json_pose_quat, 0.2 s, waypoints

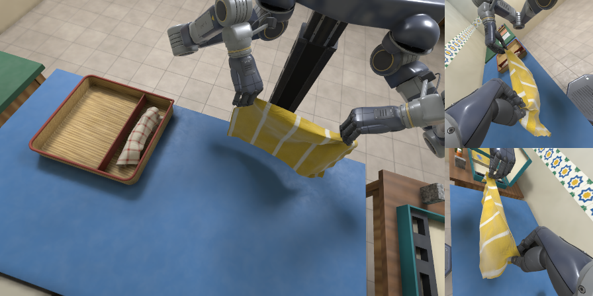R 386 -193 315, 1 0 -100, 70 71 0, 0, tips 16 38 125, 21 51 126, 5 46 125, -13 47 122, -27 49 109. L 384 117 315, 0 0 -100, -7 100 0, 0, tips 14 -37 125, 21 -50 125, 4 -48 126, -13 -47 122, -28 -49 109. Base. Camera 814 -169 817, -45 -7 -89, -32 94 9
{"right": {"position": [0.386, -0.193, 0.315], "rotation": [0.003, 0.378, 0.926, 0.000], "gripper": 0.000, "thumb": [0.016, 0.038, 0.125], "index": [0.021, 0.051, 0.126], "middle": [0.005, 0.046, 0.125], "ring": [-0.013, 0.047, 0.122], "little": [-0.027, 0.049, 0.109]}, "left": {"position": [0.384, 0.117, 0.315], "rotation": [0.002, -0.033, 0.999, -0.002], "gripper": 0.000, "thumb": [0.014, -0.037, 0.125], "index": [0.021, -0.050, 0.125], "middle": [0.004, -0.048, 0.126], "ring": [-0.013, -0.047, 0.122], "little": [-0.028, -0.049, 0.109]}, "base": [0.000, 0.000, 0.000]}

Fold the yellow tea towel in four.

{"right": {"position": [0.390, -0.195, 0.292], "rotation": [0.003, 0.377, 0.926, 0.000], "thumb": [0.017, 0.056, 0.119], "index": [0.020, 0.040, 0.122], "middle": [0.004, 0.043, 0.123]}, "left": {"position": [0.387, 0.118, 0.292], "rotation": [0.000, -0.037, 0.999, -0.004], "thumb": [0.016, -0.053, 0.119], "index": [0.020, -0.042, 0.122], "middle": [0.005, -0.043, 0.123], "ring": [-0.013, -0.048, 0.122]}}
